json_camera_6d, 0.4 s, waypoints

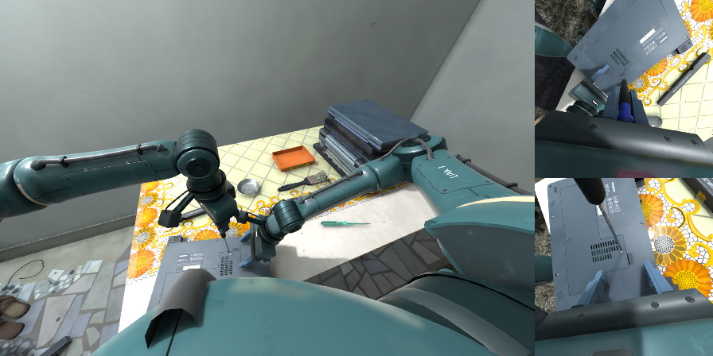R -69 218 538, -57 61 54, -10 -71 70, 66. L -110 110 432, 0 71 71, -68 -52 52, 17. Base. Head -20 45. Camera 573, 0 -71 -71
{"right": {"position": [-0.069, 0.218, 0.538], "rotation": [-0.813, -0.347, -0.468, -0.099, -0.709, 0.698], "gripper": 0.066}, "left": {"position": [-0.110, 0.110, 0.432], "rotation": [-0.733, 0.478, -0.484, -0.680, -0.520, 0.517], "gripper": 0.017}, "base": [0.000, 0.000, 0.000], "head": [-0.351, 0.784]}

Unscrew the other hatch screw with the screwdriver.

{"right": {"position": [-0.069, 0.219, 0.540], "rotation": [-0.814, -0.343, -0.468, -0.099, -0.712, 0.695], "gripper": 0.066}, "left": {"position": [-0.113, 0.112, 0.435], "rotation": [-0.054, 0.705, -0.708, -0.999, -0.040, 0.036], "gripper": 0.000}, "base": [0.000, 0.000, 0.000], "head": [-0.351, 0.784]}
